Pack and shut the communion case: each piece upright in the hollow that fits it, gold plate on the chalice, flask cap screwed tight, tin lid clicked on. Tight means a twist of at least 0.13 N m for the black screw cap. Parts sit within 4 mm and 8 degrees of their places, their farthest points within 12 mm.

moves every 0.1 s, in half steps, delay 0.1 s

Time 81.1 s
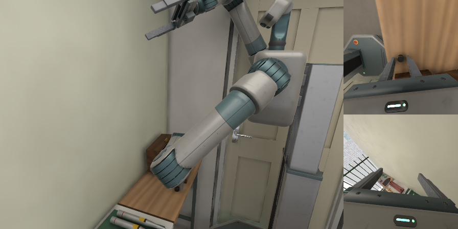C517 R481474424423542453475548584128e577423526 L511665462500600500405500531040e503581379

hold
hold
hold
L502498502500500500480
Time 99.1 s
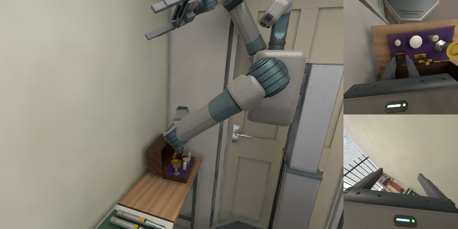C517 R481474425423542453475548584128e577423526 L519647534500600500493500400033e511586450

L502498500500396502500
L500500498500440502500
hold
L502498500
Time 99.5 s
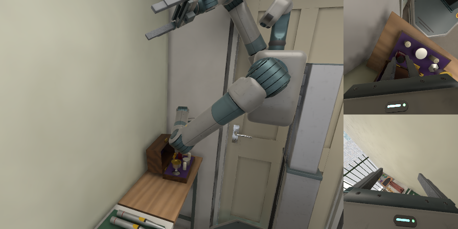C517 R481474425423542453475548584128e577423526 L519648534500600500537500407033e516590450

hold
hold
L502498500500500500497
L502498500500500500496
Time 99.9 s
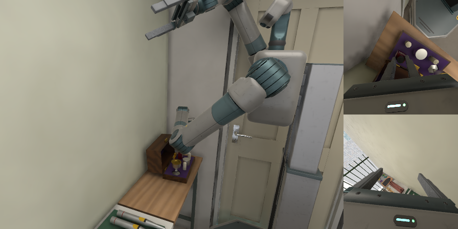C517 R481474425423542453475548584128e577423526 L519647534500600500538500407030e516590450

hold
L502498500500500500497
hold
L502500498500500500497
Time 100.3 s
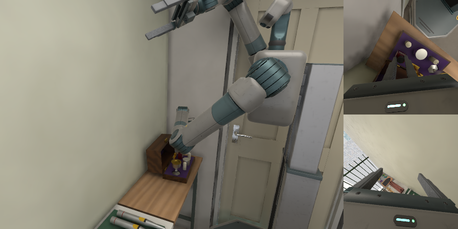C517 R481474425423542453475548584128e577423526 L519647534500600500538500407024e516590450

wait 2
L502500498500506500500
L502500500500542500500
L502500500500584500500e464466500
L500500500500618502500
L500500498500634502500
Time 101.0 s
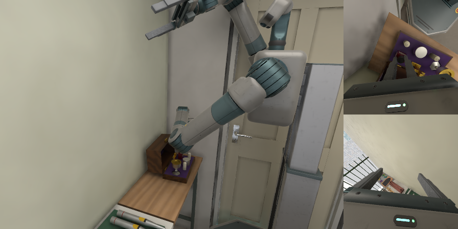C517 R481474425423542453474548584128e577423526 L519647534500600501513501401024e512587450

L500500498500640500500
L500500498498642500500
L500500498498642500500e458446510
L500500498498642502500
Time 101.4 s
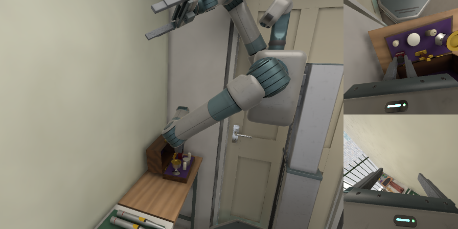C517 R481474425423542453475548584128e577423526 L519648534500600501442500419025e505579450

L500498498500642502500
L502498498500642502500
L500498498498644500500
L500500498498644502500
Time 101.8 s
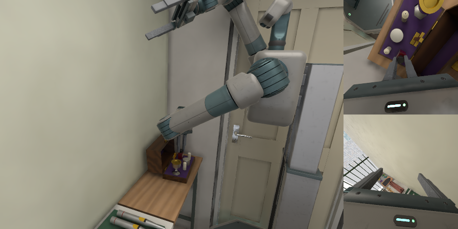C517 R481474425423542453475548584128e577423526 L519648534500600501402500482025e500572452

L500500498498644502500e477450517
L500500498500642502500
L500500498498642502500
L502498500498642502500
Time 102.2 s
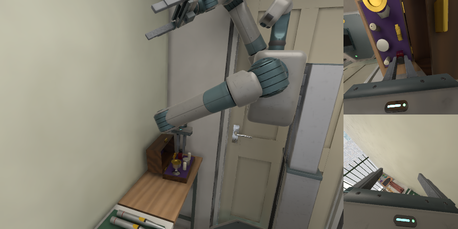C517 R481474425423542453475548584128e577423526 L519648534500600501417499556025e496564454

L502498500498644502500
L502498500500644500500
L502500500500644500500e487458515
L502500500500644500500
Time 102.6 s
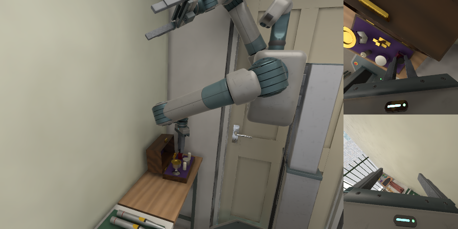C517 R481474425423542453475548584128e577423526 L519648534500600500480500598025e494558456

L504500500500644500500
L502500498498644500500
L502500498498644502500
L502500498500636502500
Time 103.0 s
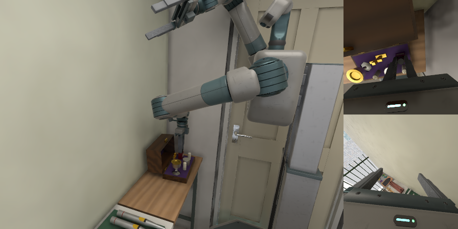C517 R481474425423542453475548584128e577423526 L519648534500600500555500584025e493552459

L502500498500600500500
L502500498500558500500
hold
hold
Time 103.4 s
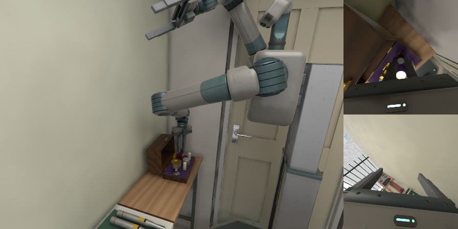C517 R481474425423542453475548584128e577423526 L519648534500600501589500546025e492550460

hold
hold
L500500496498500500492
hold
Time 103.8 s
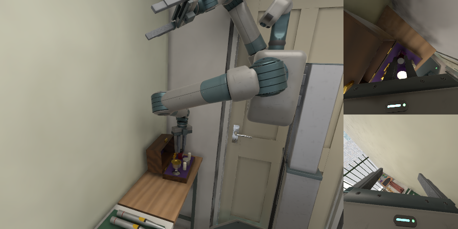C517 R481474425423542453475548584128e577423526 L519648535500600501590500544025e492549460

hold
L500502496498500500504
L500506496498504500500
L500506496498518500500
L500506496498532502500
L500506496500532502500
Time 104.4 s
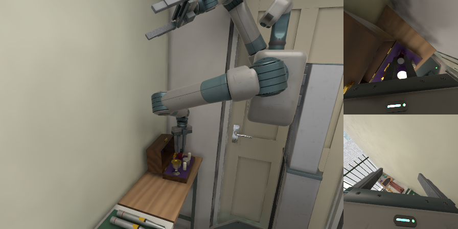C517 R481474425423542453474548584128e577423526 L519648535500600501591500541025e492549460

hold
L500502496e500494506
L500500496
L500498496498504500500
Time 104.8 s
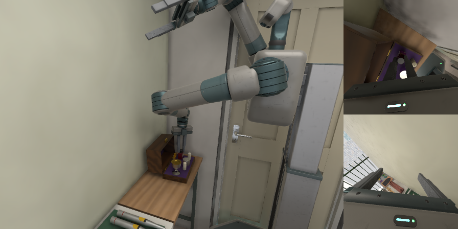C517 R481474425423542453475548584128e577423526 L519648535500600501595500530024e492548460

hold
hold
hold
L500498498500502500510
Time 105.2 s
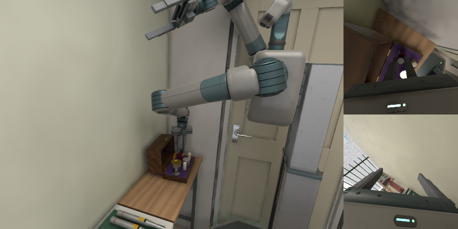C517 R481474425423542453475548584128e577423526 L519648534500600501595500530024e492548460

hold
hold
hold
L502498500
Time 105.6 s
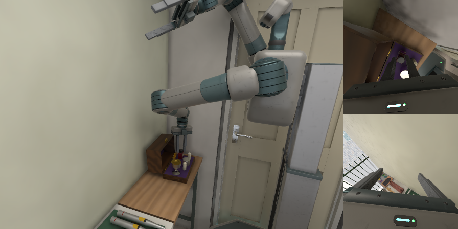C517 R481474425423542453475548584128e577423525 L519648534500600501596500529034e492548460

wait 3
L500466498500496502500
L496432496502492506500
L490394492504486510500
L485374485503478514524
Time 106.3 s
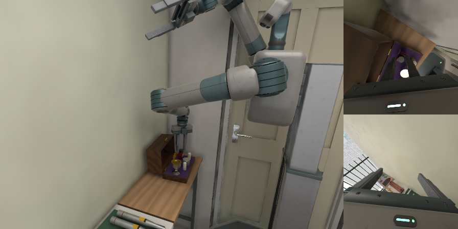C517 R481474425423542453475548584128e577423526 L518642534498600501595501531034e490543459

L477362479507466520500
L467366473513454525500
L457392466521442533500
L450424460526432537500
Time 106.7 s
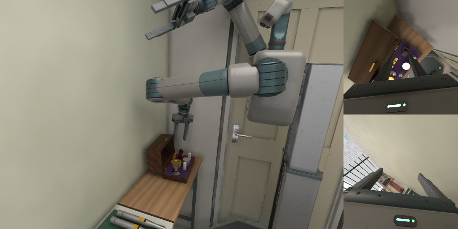C517 R481474425423542453474548584128e577423526 L514622531487599505587509549058e485530455

L446454456532426539500
L444474456538424540500
L444480456544426538500
L446484460547432536500
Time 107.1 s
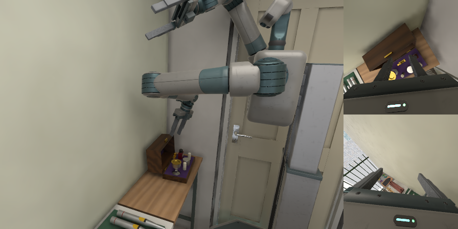C517 R481474425423542453474548584128e577423526 L505614524463592512558513580058e482529450

L447498468539446528500
L453512480529462521500
L466516493
L482512497508490506500
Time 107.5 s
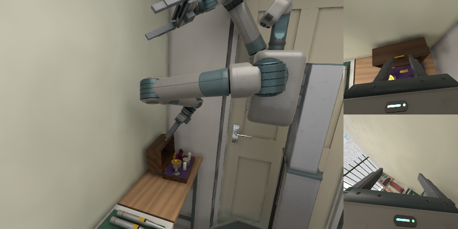C517 R481474424423542453475548584128e577423526 L497614519446582517532502595058e482535446

hold
hold
hold
hold
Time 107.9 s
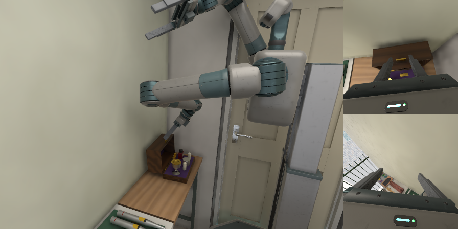C517 R481474425423542453475548584128e577423526 L495615519444581517529500596058e482536445

hold
hold
hold
L504498502
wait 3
L498512502
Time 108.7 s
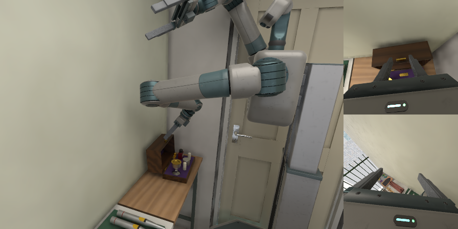C517 R481474425423542453475548584128e577423526 L495615519444581517529500596058e482536445

L496526502
L494534504
L494532504502500500500
L494522504
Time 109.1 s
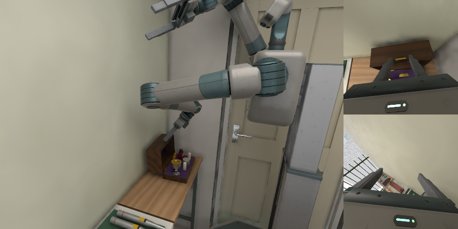C517 R481474425423542453475548584128e577423526 L494620520444581517529500596058e482539445

hold
hold
hold
hold
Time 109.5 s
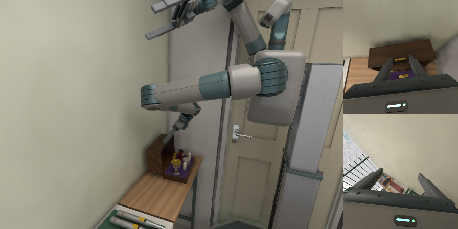C517 R481474425423542453475548584128e577423526 L494622520444581518529500596058e483540445

L502498500500500500460
L502498500500500500460
L502498500500500500460
L504498500500500500490
L504498500500500500490
L504498500500500500490
hold
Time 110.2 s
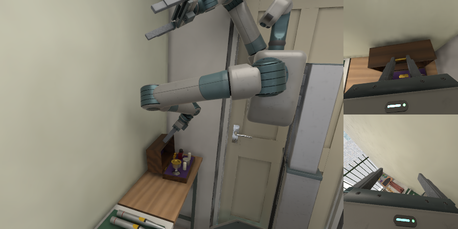C517 R481474425423542453475548584128e577423526 L494622520444581517529500596040e483540445

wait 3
L514496497
L526494493
L545494488498500498500
L561494483
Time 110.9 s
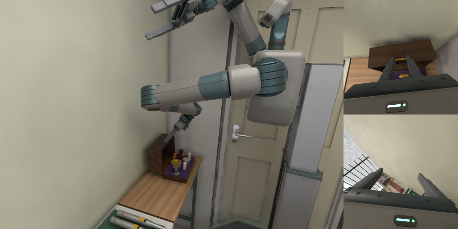C517 R480474425423542453475548584128e577423526 L496621519443580518529500596040e483541446

L575498477498500494500
L587504476498500494500
L593514474498500494500
L597524472496502492500
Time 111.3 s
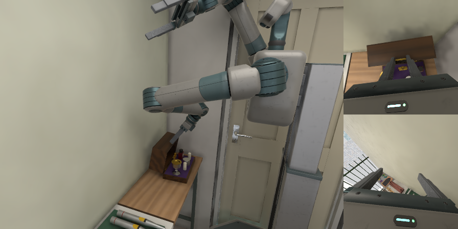C517 R481474425423542453475548584128e577423525 L507622515444581517529500596040e485544449

L599538470
L599550470498500492500
L595564472496502492500
L587574474498500492500
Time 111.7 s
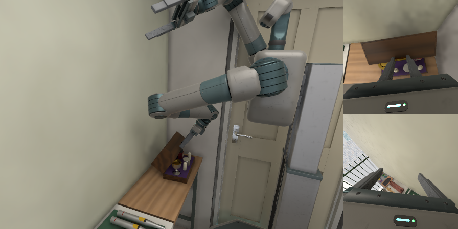C517 R481474425423542453475548584128e577423526 L522629511447583516529500596040e491554453

L575582477e539564516
L565586481498500494500e538562510
L553588486498500494500
L541586488498500492500
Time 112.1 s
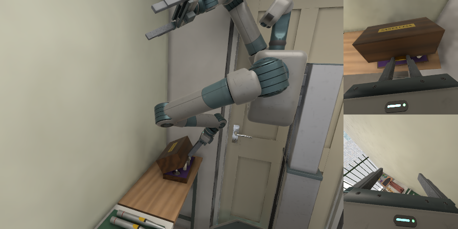C517 R481474425423542453475548584128e577423526 L533642507449584516529500596040e497564456

L530580491
L520572495498502494500
L512560497
L508548498498502496500
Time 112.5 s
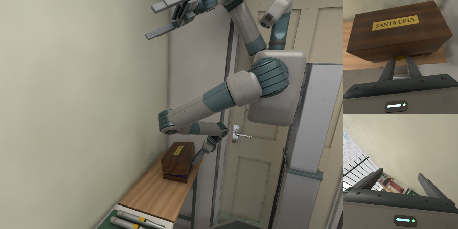C517 R481474425423542453475548584128e577423526 L537654506451586515529500596040e501571455

L504530498
L502516500
hold
hold
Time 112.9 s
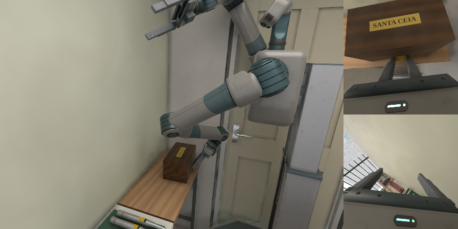C517 R481474425423542453474548584128e577423526 L538657506451586515529500596040e503573454

hold
L502504500498500496513
hold
L500502500
hold
L514488497
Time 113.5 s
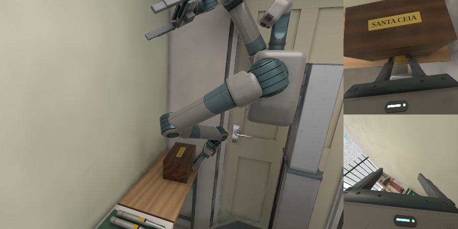C517 R481474425423542453475548584128e577423526 L538658506452587514529500596053e502573454

L536472490
L559448482
L573424477
L573414479
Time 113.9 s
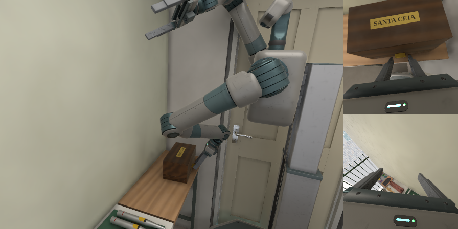C517 R481474425423542453475548584128e577423526 L543653505453587514529500596053e504574456

L563420481e518490541
L545438486500500502500e512484539
L524462491e507484528
hold
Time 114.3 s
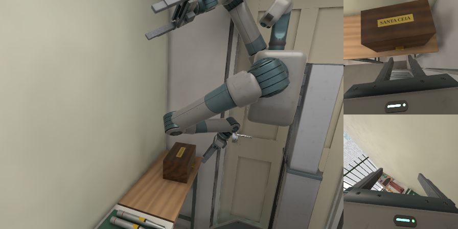C517 R481474425423542453474548584128e577423526 L552642502453587515530500596053e507572462

hold
hold
hold
hold
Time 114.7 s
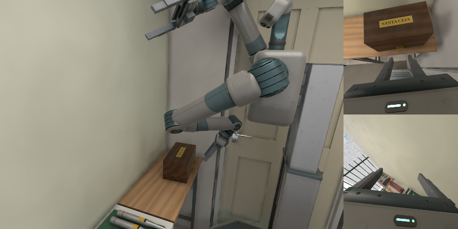C517 R481474425423542453475548584128e577423526 L553640501452587515529500596053e507572463

hold
hold
hold
hold
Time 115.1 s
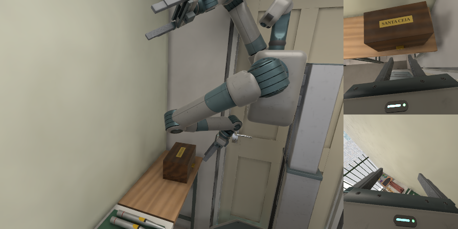C517 R481474425423542453475548584128e577423526 L553640501452587515529500596053e507572463

hold
hold
hold
hold
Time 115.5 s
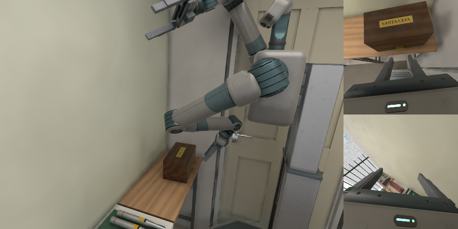C517 R481474425423542453475548584128e577423526 L553640501452587515529500596053e507572463

done
